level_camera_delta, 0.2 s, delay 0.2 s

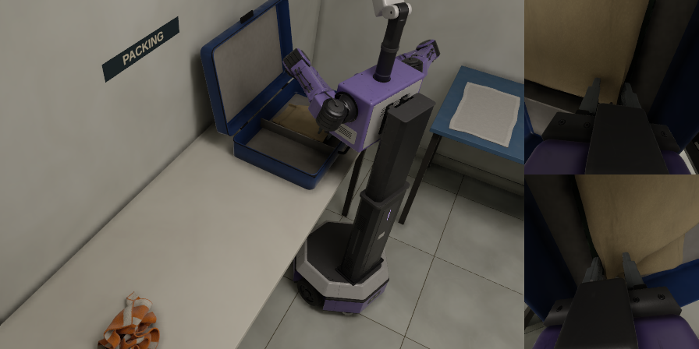R 483 1480 1954, -29 96 2, -82 -26 51, 40. L 382 1480 1791, -15 96 25, 82 26 -51, 40. Base. Camera 1535, 4 70 71, 100 -5 0

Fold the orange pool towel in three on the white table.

R504473498500500500506 L504473498500500500505 B500500500
